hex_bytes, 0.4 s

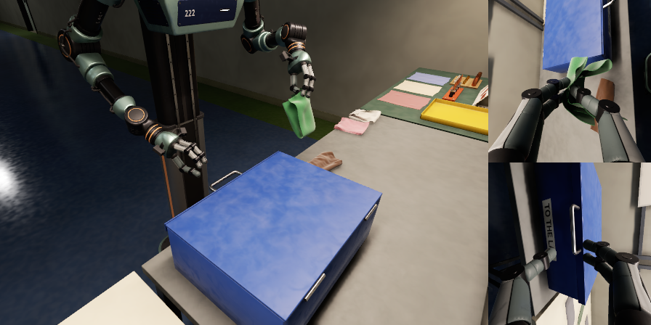R -135 466 708, 80 45 -40, 34 -88 -32, 40, tips 0 -29 146, 12 28 147, -12 28 147. L 197 313 925, 9 68 -73, -56 64 52, 0, tips 0 8 147, 12 -6 148, -12 -7 148. Base. Camera 1458, 0 54 84, 100 0 0

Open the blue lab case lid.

809802801800800800AE38008008008008008008008008007F88017FC800800800FFF800800800800800800800800800800800800
